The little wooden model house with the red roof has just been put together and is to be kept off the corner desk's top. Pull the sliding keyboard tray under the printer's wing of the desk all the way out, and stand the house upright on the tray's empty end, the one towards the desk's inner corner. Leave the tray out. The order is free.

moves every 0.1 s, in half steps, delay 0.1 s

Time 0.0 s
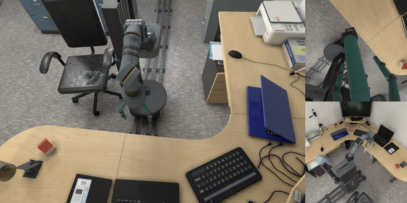C558 R473695354500600500487500401128e476618413

hold
R513510507505502497500
R533526519510504490493
R555542529518506483500
R570552538523508478490
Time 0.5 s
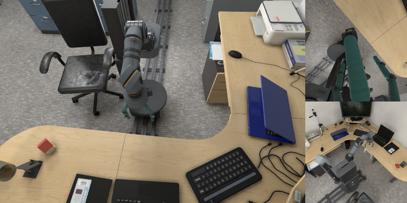C558 R480700358507599507485508402122e477620411

R579558542525510476500
R581560542525510476496
R583558543525510476500
R581556544527512477495
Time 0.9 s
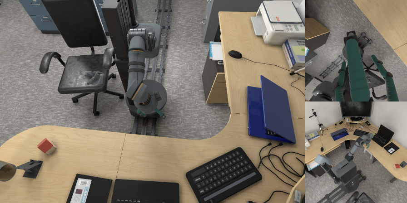C558 R498714368525593525481530407113e479627405

R581556544527512477500
R581554544525510476494
R583554547525512476500
R581552546525512476495
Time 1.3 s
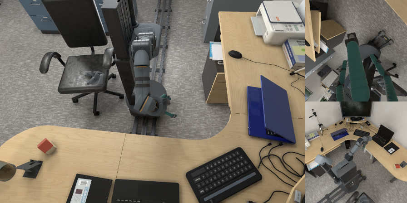C558 R516726378543580541480553417104e483636399

R581552546525512478500
R579552546524512480495
R580552548524512480500
R580550548522514480494
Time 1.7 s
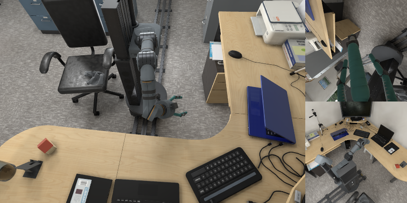C558 R534738389559563551483571431096e488650393

R580550548522516480500
R578548548522516482495
R580548550522516482500
R580548550520516483495
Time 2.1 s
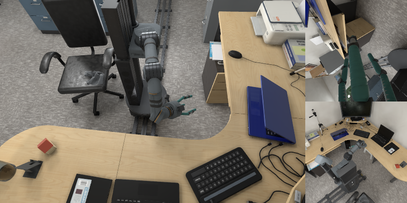C558 R550747398571547553487583445088e492661391

R580548552519518485500
R578548552519518485495
R577546554519518485500
R579544554519520487500
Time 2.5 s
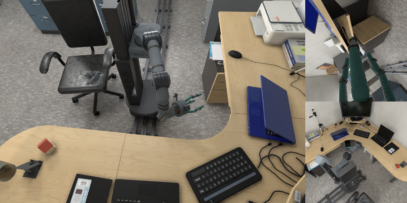C558 R569759412583527549492593463080e504683393

R579544556518522489500
R576544558518522489500
R576542558518522491500
R578540558518522493500
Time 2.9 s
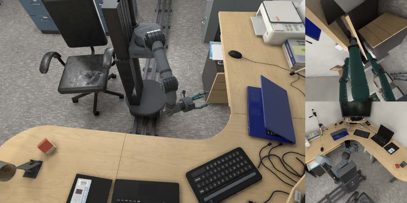C558 R586768425591513538495598479080e516700402

R578538560516522493500
R578536562516522493500
R578532562515524495500
R578526562515524497500
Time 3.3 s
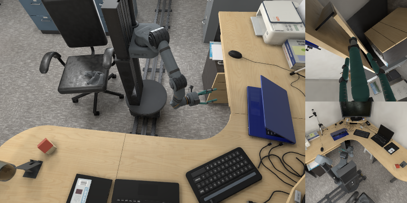C558 R604776438597504524498600492080e532714419

R569520554513522496500
R553512543509516496500
R534504525505510497500
R515500509
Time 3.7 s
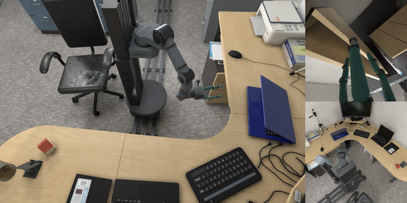C558 R615779448599500513500600500080e542720433

R502500502500502500500
hold
hold
R515502497
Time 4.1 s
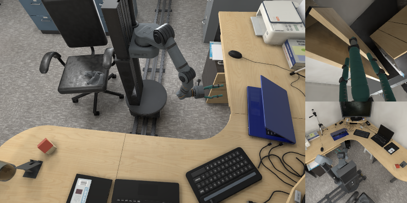C558 R615779448599500511500600500080e544721436

R536504493
R551506491
R559506489
R563504488500502502500
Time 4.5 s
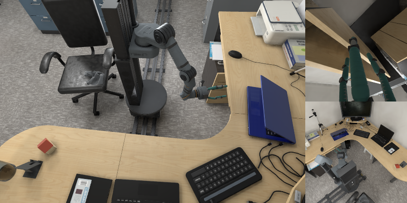C558 R626780446599499512501600500080e547722442

R563504490
R559504491
R551504491
R534502492
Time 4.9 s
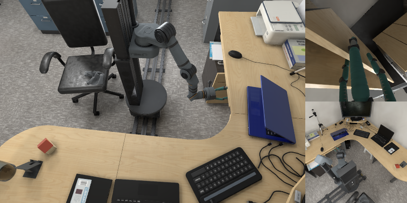C558 R637780445599499512501600500080e548725447

hold
hold
R500502500498502502460
R500502500498500500460
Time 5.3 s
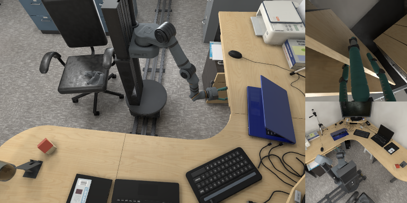C558 R640781444599500511500600500078e548726450

R500500498500500500460
R498500498500500500460
R500500500500500500460
R500500500500500500460
